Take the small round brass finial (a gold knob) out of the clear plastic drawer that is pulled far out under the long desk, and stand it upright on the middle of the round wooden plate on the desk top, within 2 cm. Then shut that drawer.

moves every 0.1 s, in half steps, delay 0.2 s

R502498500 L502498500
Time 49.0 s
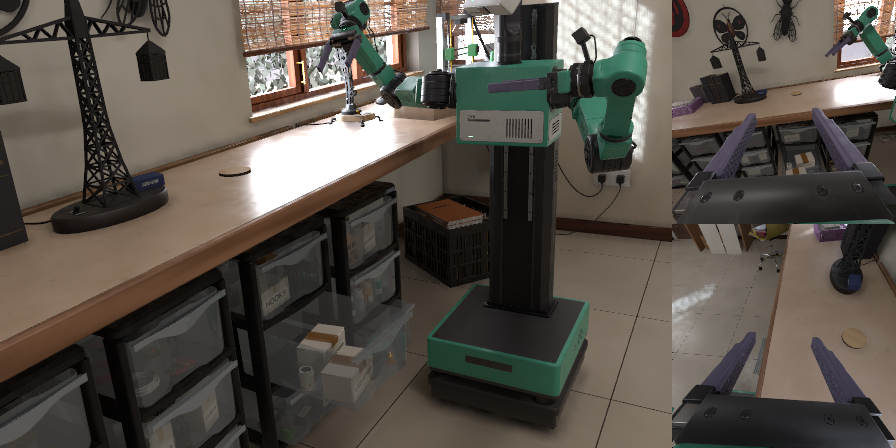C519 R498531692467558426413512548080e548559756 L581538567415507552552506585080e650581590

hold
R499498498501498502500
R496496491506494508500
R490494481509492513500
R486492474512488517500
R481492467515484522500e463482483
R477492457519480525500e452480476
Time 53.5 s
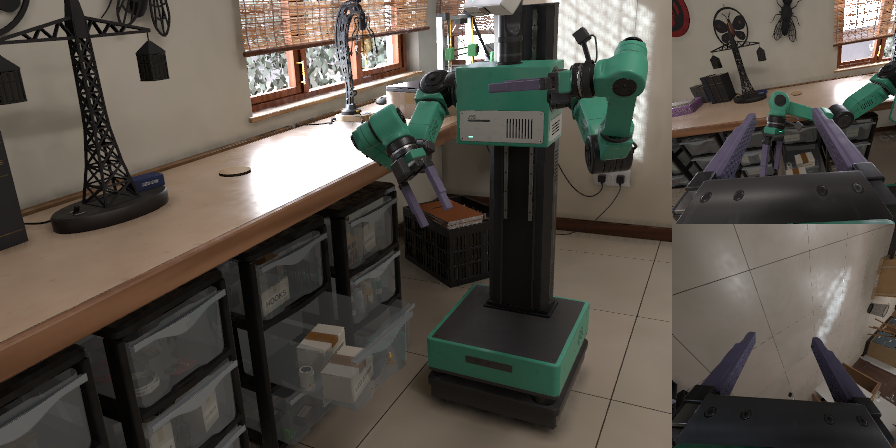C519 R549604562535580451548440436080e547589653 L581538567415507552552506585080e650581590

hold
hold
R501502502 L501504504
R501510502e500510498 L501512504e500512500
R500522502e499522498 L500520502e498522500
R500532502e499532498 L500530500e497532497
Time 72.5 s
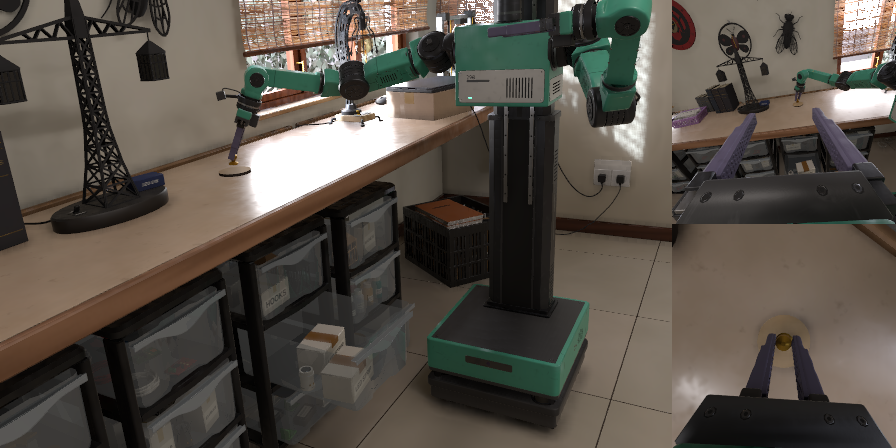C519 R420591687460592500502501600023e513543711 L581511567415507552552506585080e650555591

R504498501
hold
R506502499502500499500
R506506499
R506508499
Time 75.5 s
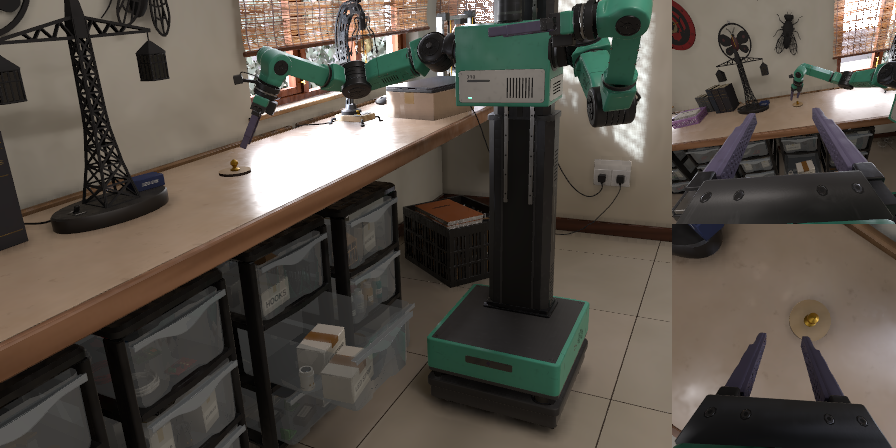C519 R437578667452587504506499600050e514545715 L581511567415507552552506585080e650555590

R577496395499504512500e491502454
R577496395499504512500e489496444
R577496395499504512500e491494436
R577496395500502510500e492490422
R577496395500502510500e497484413
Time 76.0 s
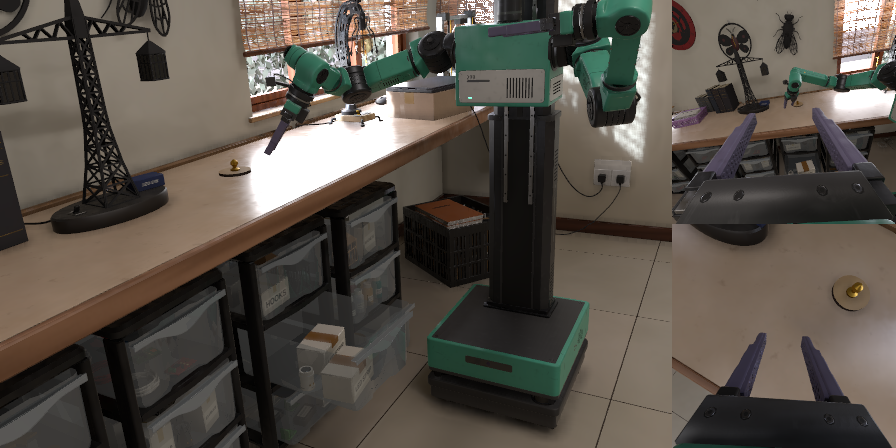C519 R459577636441581506510499599050e512545703 L581511567415507552552506585080e650555591

R575496397501504513500e504482406
R574498399501504513500e512474400
R576498399499502512500e521468396
R579502402499502512500e531462397
R587516414501504515500e543466399
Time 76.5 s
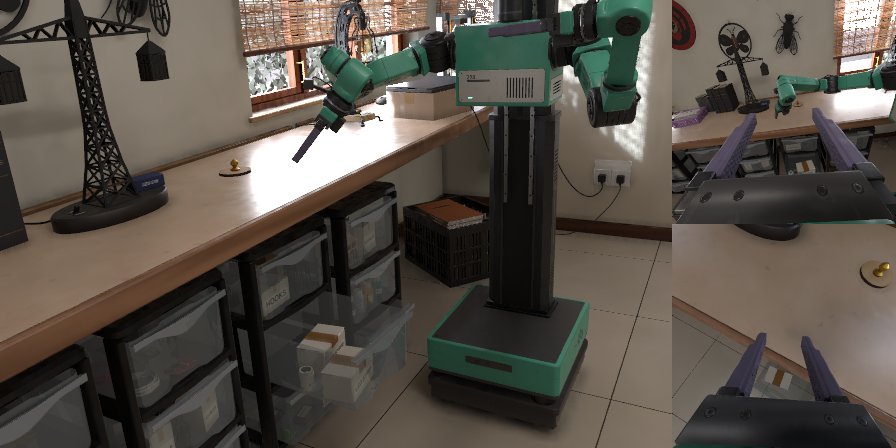C519 R477577610434574509513500599050e514539677 L581511567415507552552506585080e650555591

R590532434501504515486e551478409
R591556463501504515500e550492430
R590576493499504514476e544498447
R584588518499504512500e539504458
R578594534502504511489e540514464
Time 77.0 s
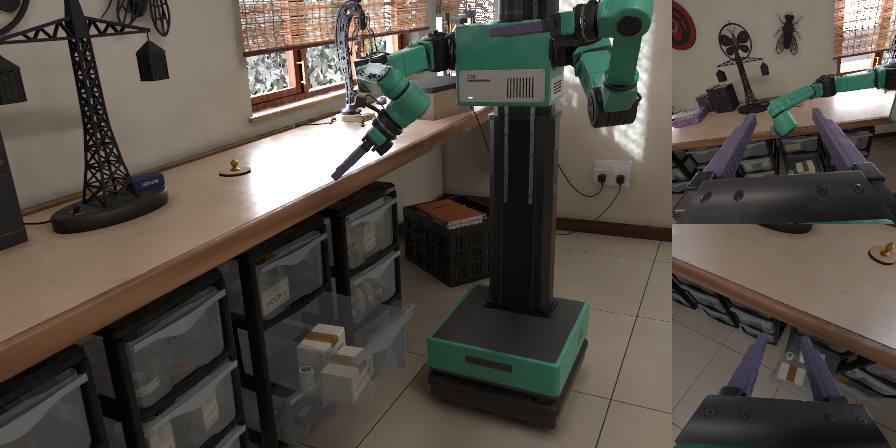C519 R501589595424564513518501598026e526534656 L582511567415507552552506585080e650555591

R576594535502504511500e548528464
R576594535500504510493e556538464
R574590535500504510500e561548470
R566580533502504509494
R554564525501504506500
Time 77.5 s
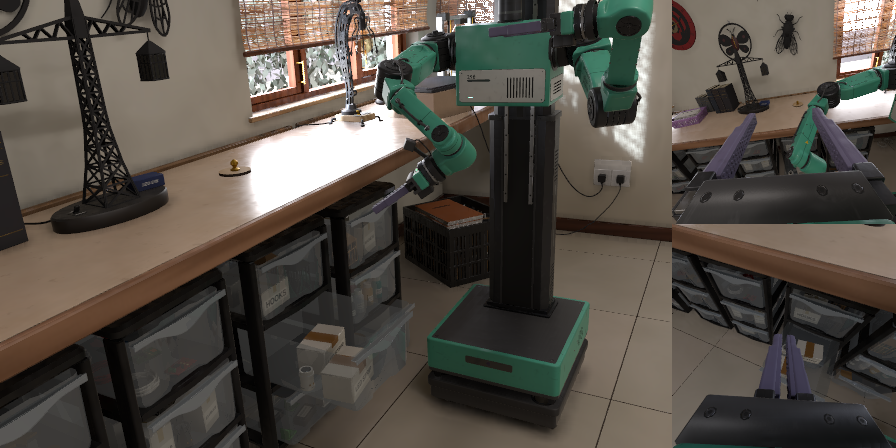C519 R522614604418554516521503598006e540542646 L582511567415507552552506585080e650555591

R537544517499502504500
R518522511
hold
hold
hold
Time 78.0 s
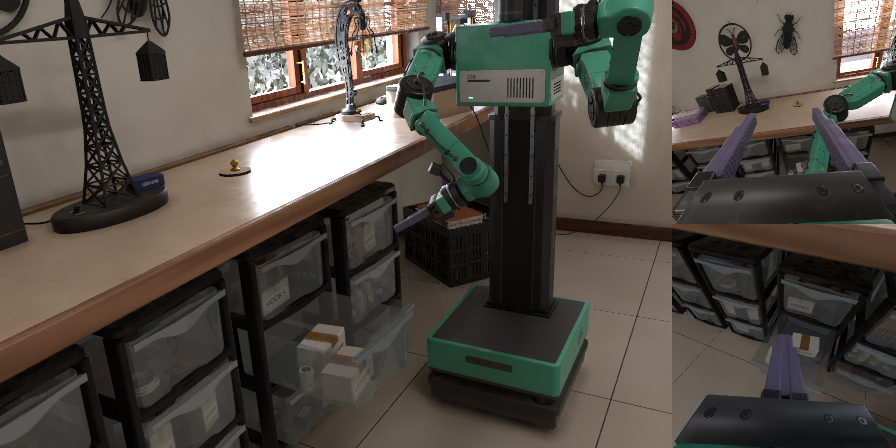C519 R530625607416551517522504597000e548550645 L582511567415507552552506585080e650555591

hold
hold
hold
R499498504
hold
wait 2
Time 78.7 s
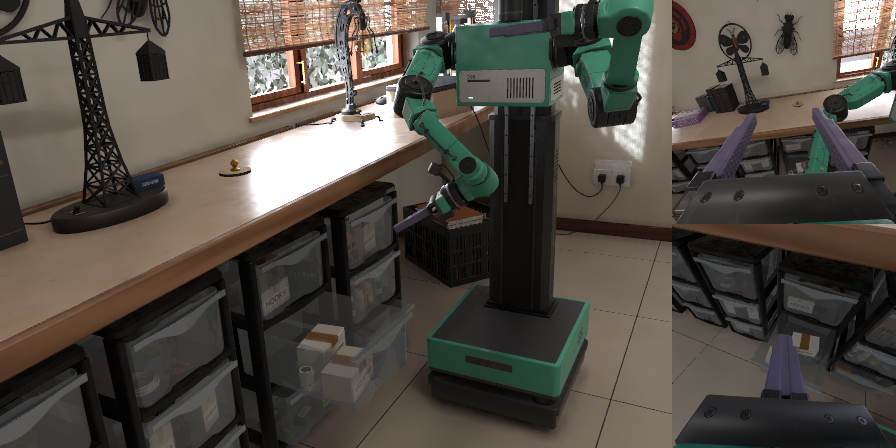C519 R530624608416551517522504597000e548550645 L582511567415507552552506585080e650555591

R500502502 L499500504
R500508502e504510499 L499506504e498508500
R500516502e502518499 L500516502e498516500
R500522502e502526499 L500524502e499524498
R500530502e502534499 L500530502e499530498
R500536502e502540499 L501536504e500538500
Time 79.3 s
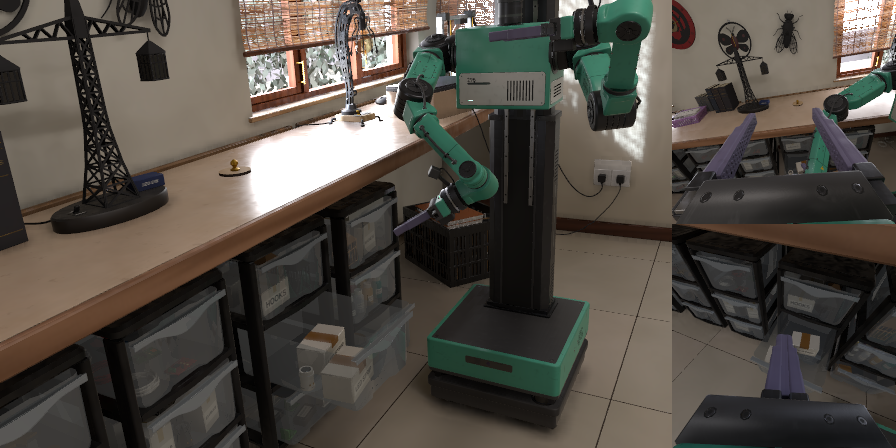C519 R530628607416551517522504597000e548553645 L582515567415507552552506585080e650559591

R500544502e504546499 L501544504e500542500
R500550502500500500500e508550500 L499550504e501546502
R500548502e508548500 L500548502e500544502
R500542502e504542499 L500540502e498540500
R500538502e500540500 L499538504e499538498
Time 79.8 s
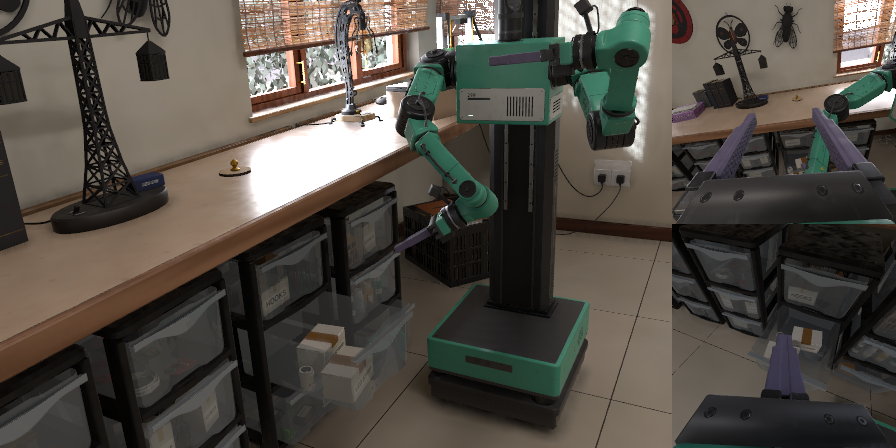C519 R530641607416551518523503597000e549565645 L582527567415507552552506585080e651570591

R501538502e500542500 L499538504e500540500
R501540502e502542500 L499540504e500540500
R500538502e502542500 L501538502e498538500
R500536502e500540500 L501536502e498536500
R500536502e500538498 L499534504e499536498
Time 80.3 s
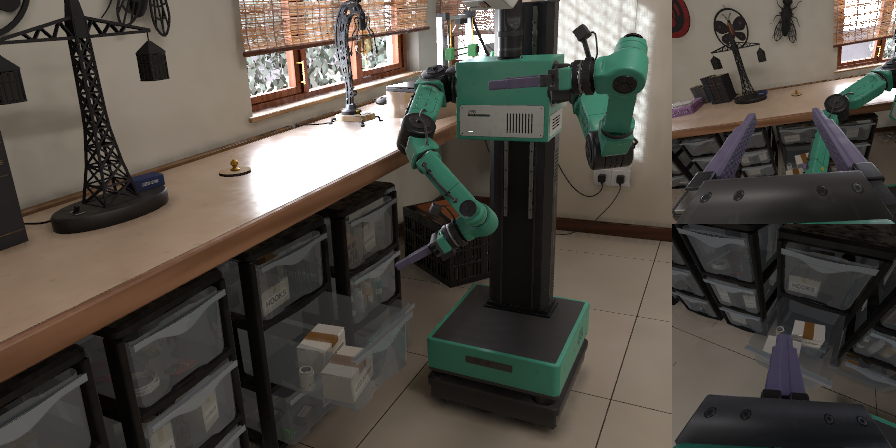C519 R530653608416551518522503597000e549576645 L582539567415507552552506585080e651581591

R500538502e502542499 L499538504e499540498
R500538502e502542500 L500540502e498540500
R500538502e502540500 L500538502e500538500
R500538502e502540499 L499536504e500538500
R500538502e502542499 L499538504e498538500
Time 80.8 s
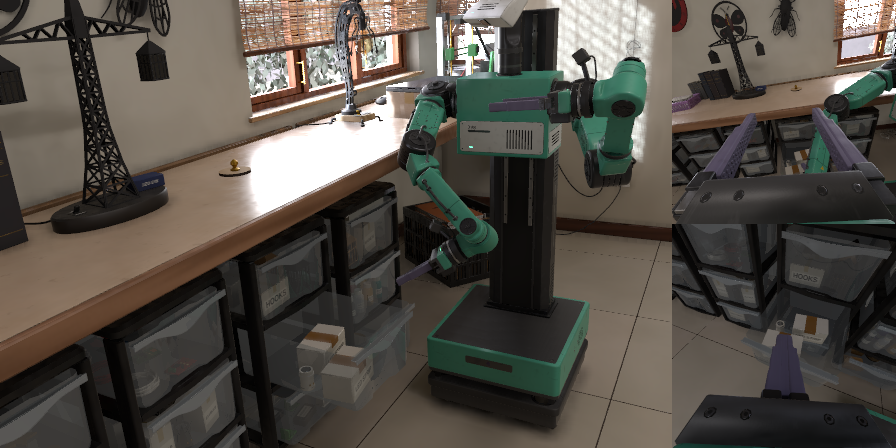C519 R530662608416551518522503597000e549587645 L582549567415507552552506585080e651592591

R500536502e502540500 L500538502e498538500
R500536502e502540500 L500536502e500536500
R500534502e500536498 L501532504e499534498
R500536502e502540499 L501536504e498538500
R500538500e502540499 L500538502e498538500
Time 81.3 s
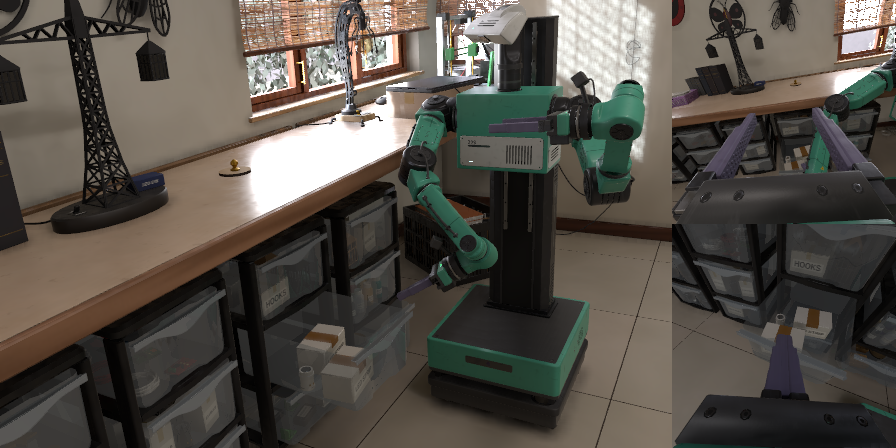C519 R530673608416551518522503597000e549597645 L582559567415507552552506585080e651602591

R500540502e502542499 L500540502e500540500
R500536502e500540500 L500536502e500538498
R501536502e500542500 L499536504e500538498
R500540502e502544500 L499540504e498540500
R500542502e504544499 L500540502e498540500
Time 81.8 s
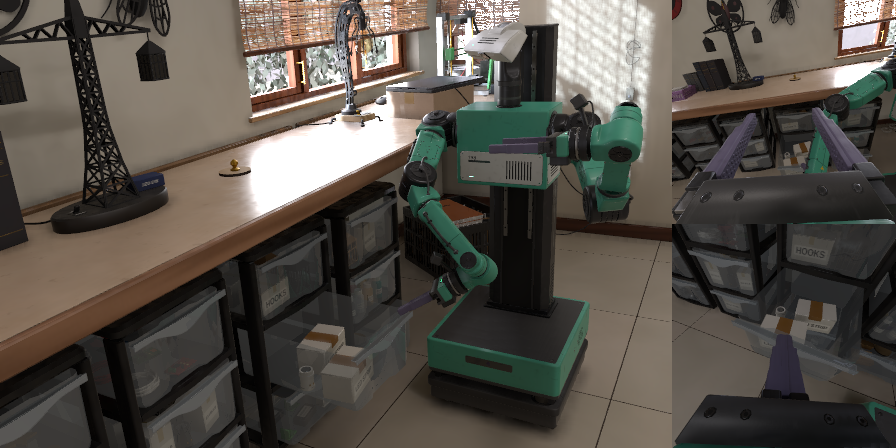C519 R530683608416551517522504597000e549608645 L582570567415507552552506585080e651613591

R500540502e502542499 L500540502e498540500
R500538500e500542500 L500538502e500540500
R500538502e500542500 L500538502e500540500
R500538502e502542499 L500538502e500540500
R500538502e502540499 L499538504e498540500
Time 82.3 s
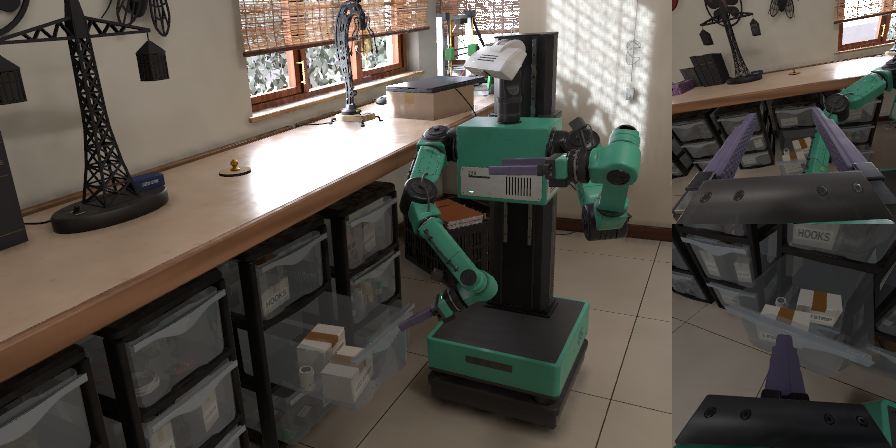C519 R530694608416551517522503597000e549619645 L582581567415507552552506585080e651624591

R500534500e500538500 L499534504e499538498
R500528500e496536499 L501528502e497534495
R500520502e496526499 L501520502e497524497
R500510502e500516500 L500510502e499512498
R500502502
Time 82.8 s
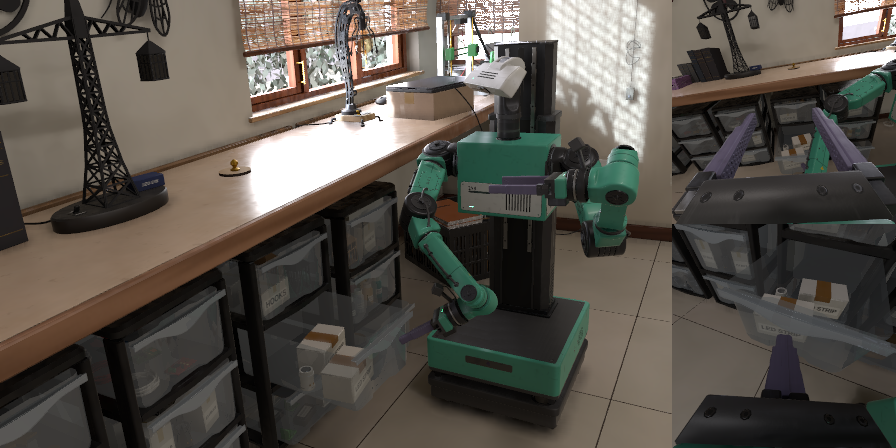C519 R530703607416551517522503597000e548628645 L582590567415507552552506585080e650634591

hold
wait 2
R498500501500502500500
R488502507502508500500
R476504515503516503500
R461506524505520503500
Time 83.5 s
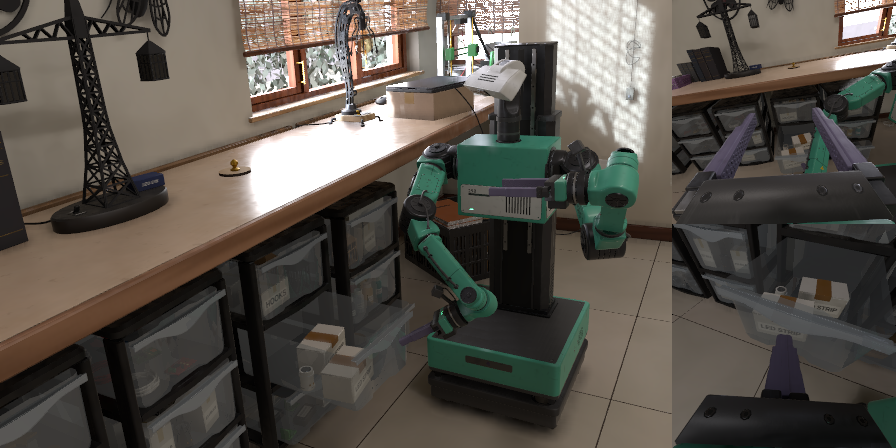C519 R529704608416551520525503597000e548629645 L582590567415507552552506585080e650634590

R454506530507520506500
R441502539506514510500
R431500547505508512500
R424500551505504512500
R423500553505504512500
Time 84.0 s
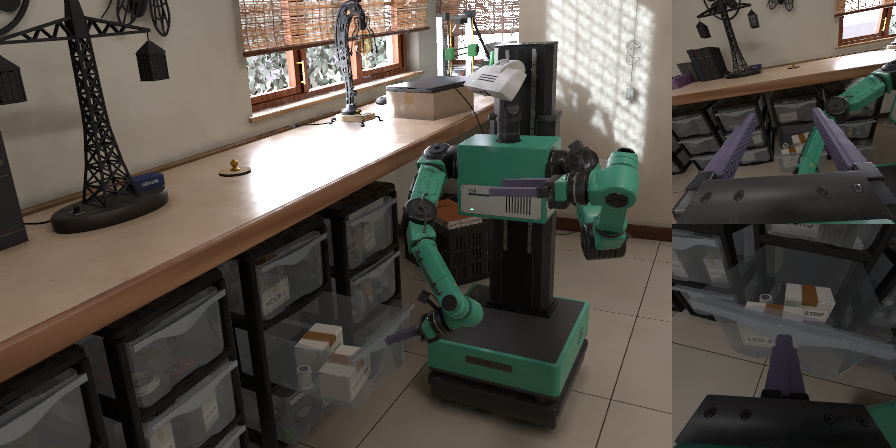C519 R517705615417545534538500592000e545631647 L582590567415507552552506585080e650634590

R423500553505504512500
R424500551505502514500
R426500552505502514500
R426500552505504512500
R426500552505504512500
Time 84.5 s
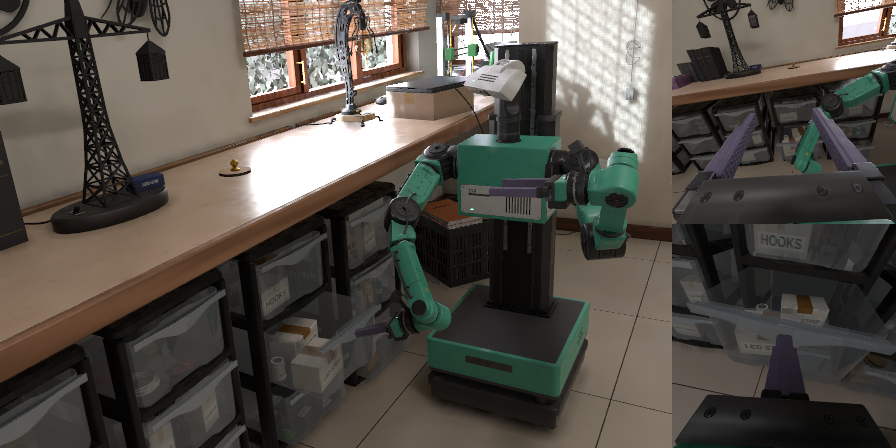C519 R497705629414533539541500591000e536632654 L582590567415507552552506585080e650634590

R426500552505504512500
R428500550505504512500
R428498550505504512500
R438498544503502511500
R450498535504502509500
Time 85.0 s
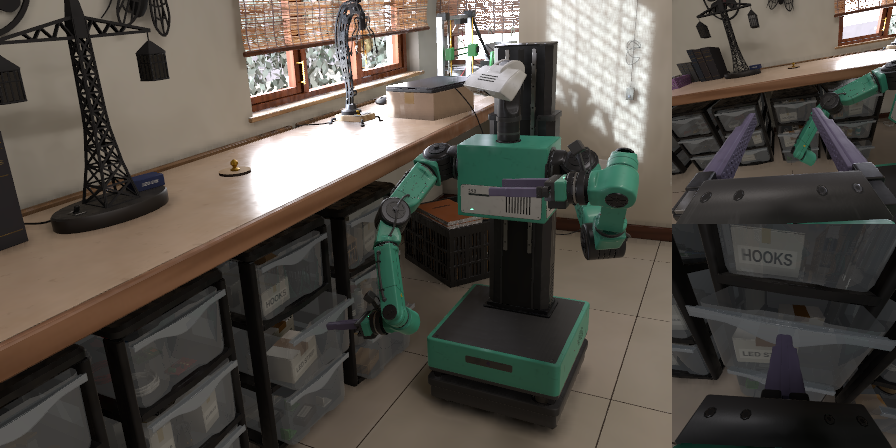C519 R477705642412521544545500590000e531634660 L582590567415507552552506585080e650634590

R472498520
hold
hold
hold
R500498502
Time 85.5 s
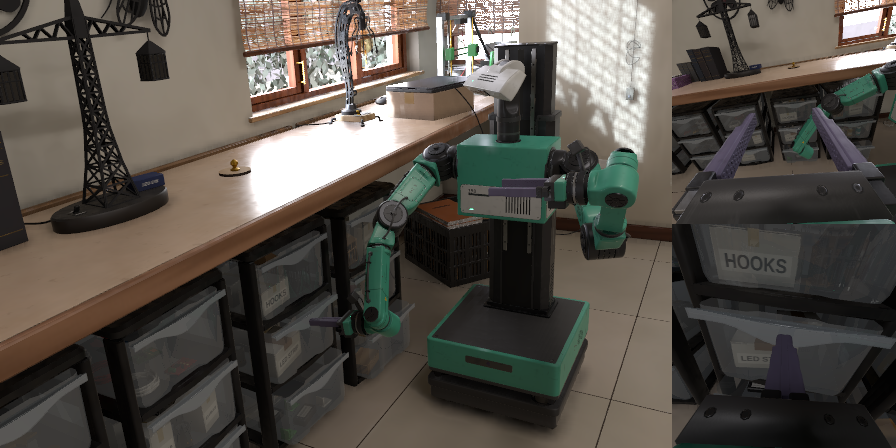C519 R469705648412516545546500589000e531636661 L582590567415507552552506585080e650634590

hold
R497498503
R495498505
R495498505
R495498505
R495498505
R495498505
R495498505
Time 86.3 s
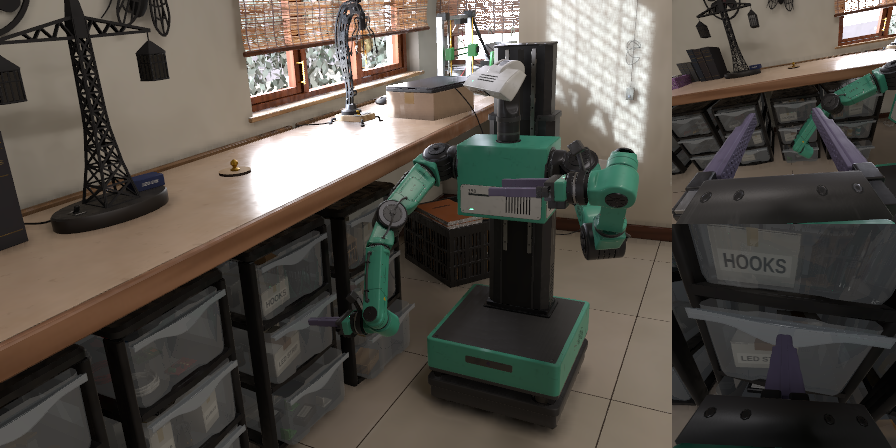C519 R468705649412516545546500589000e530635662 L582590567415507552552506585080e650634590

R495498505
R495498505
R495498505
hold
R495498503
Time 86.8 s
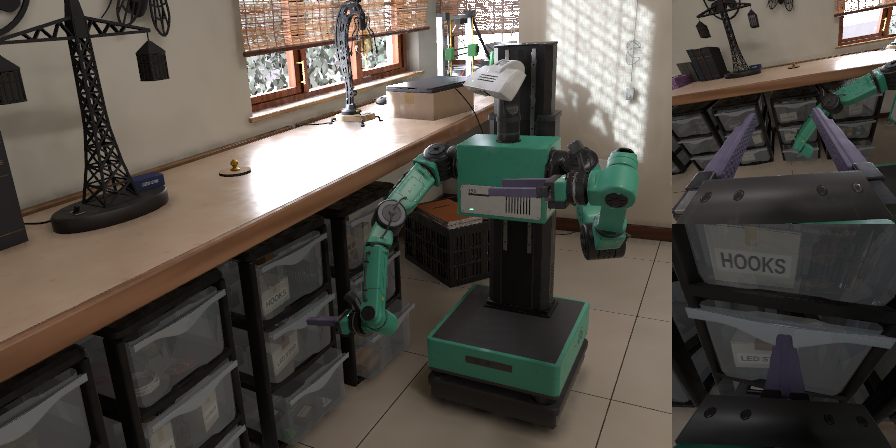C519 R466705650412516545546500589000e530635662 L582590567415507552552506585080e650634591

R495498505
R495498505
R495498505
hold
R495498505
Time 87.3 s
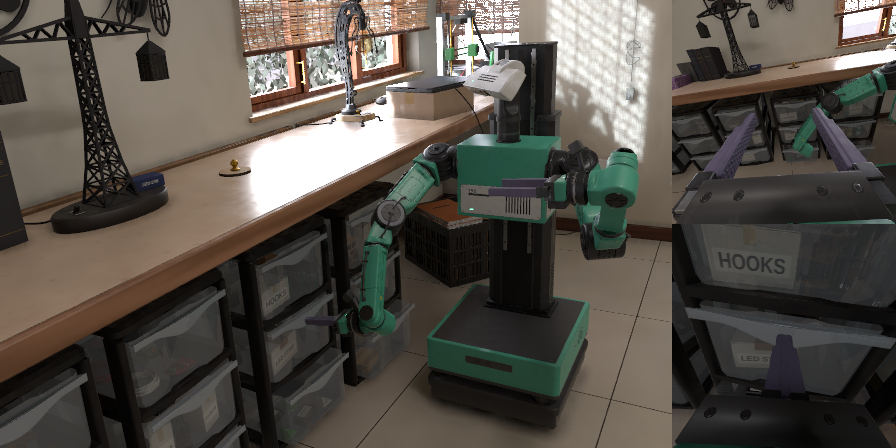C519 R465705651412516545546500589000e529635663 L582590567415507552552506585080e650634591

R495498505
R495498505
R495498505
R495498505
R492498506
R500498500
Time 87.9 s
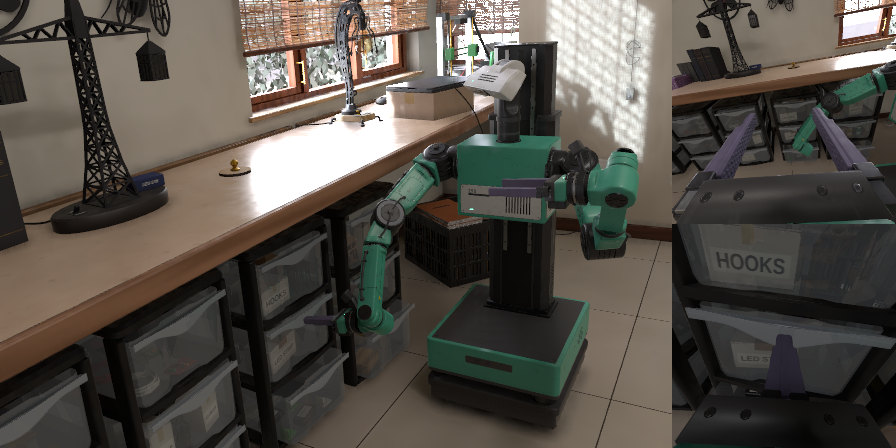C519 R464705651412516545546500589000e529635663 L582590567415507552552506585080e650634591

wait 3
R500498502
hold
R510498494
R529498482
R554492466500500500531
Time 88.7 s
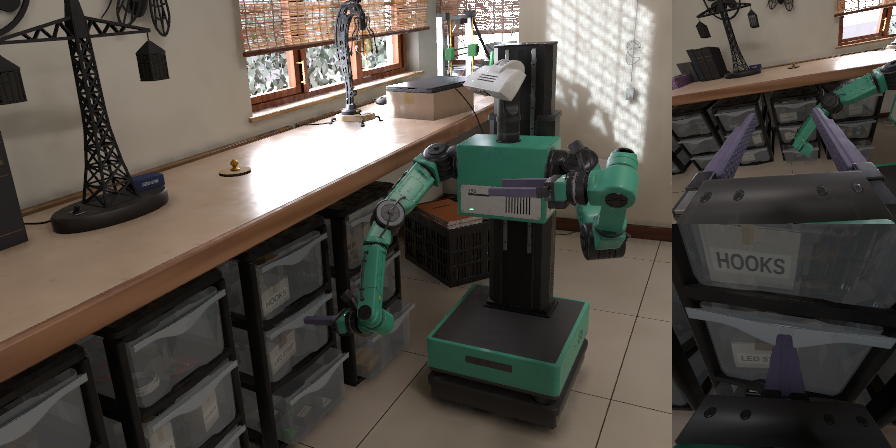C519 R465705651412515545546500589000e529635663 L581590567415507552552506585080e650634591

R571480454
R576470449500500500540
R576466451500500500540
R566468456500500500540
R551474467500500502530
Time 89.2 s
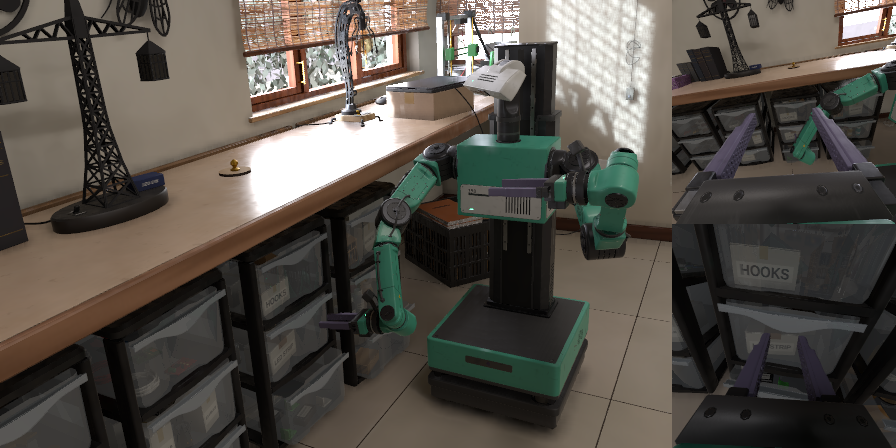C519 R483700639412516545545500589050e533633656 L582590567415507552552506585080e650634591

R531484481
R514492493
hold
hold
hold
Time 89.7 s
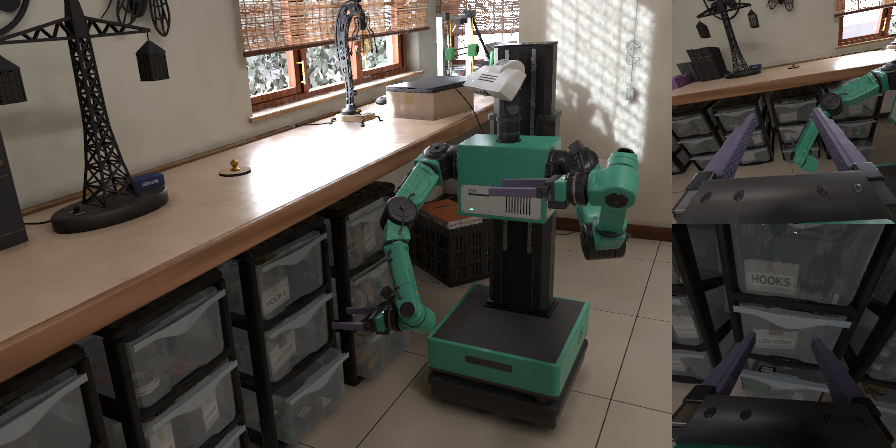C519 R490696634412516545545500589080e536631653 L582590567415507552552506585080e650634591

hold
hold
hold
hold
hold
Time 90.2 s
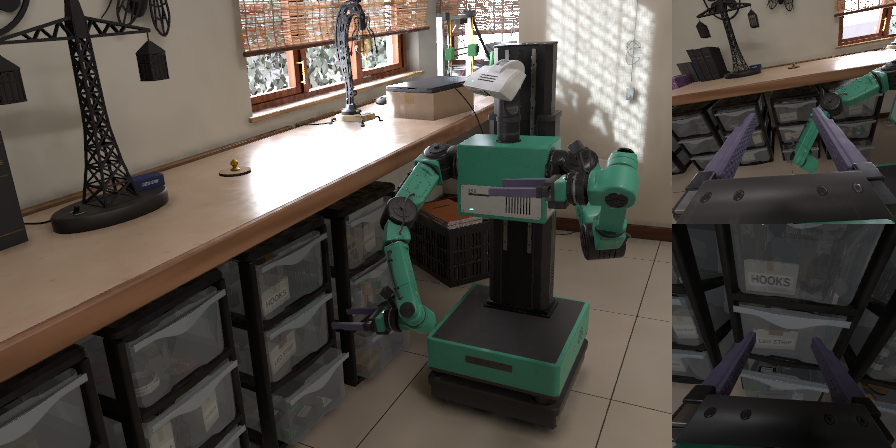C519 R490696634412515545545500589080e536631653 L582590567415507552552506585080e650634590

hold
hold
hold
hold
hold
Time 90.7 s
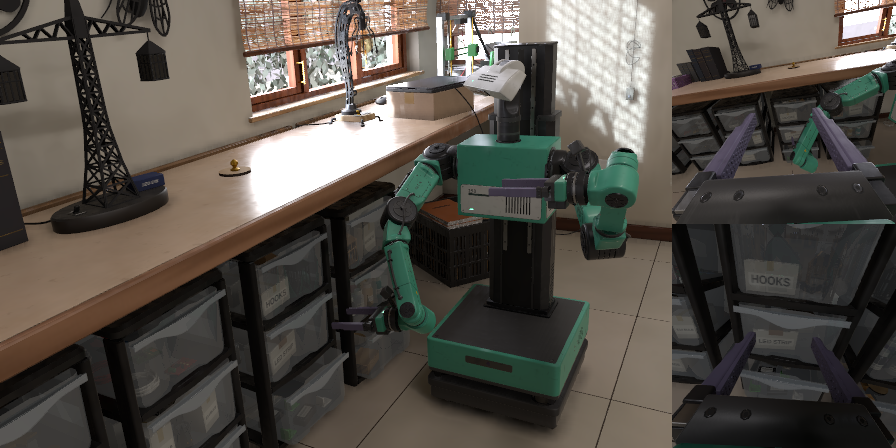C519 R490696634412515545545500589080e536631653 L582590567415507552552506585080e650634590

done
